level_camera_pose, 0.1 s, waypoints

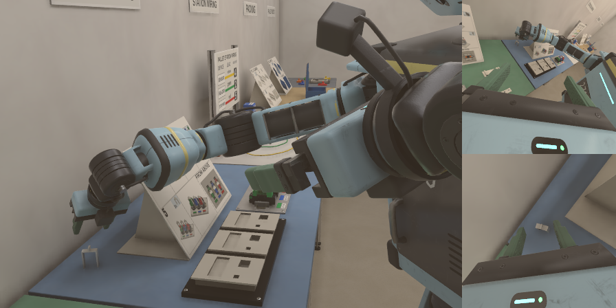R -327 429 929, -43 76 49, 82 10 57, 56. L 71 116 410, -37 34 87, 83 -29 47, 110. Base. Camera 542, -1 28 96, 100 3 0
R418607482457576549582510557056 L518529352463534587583471547110 B500500500

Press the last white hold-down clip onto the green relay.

R415613485458573553582505558056 L518529352463533587583470547110
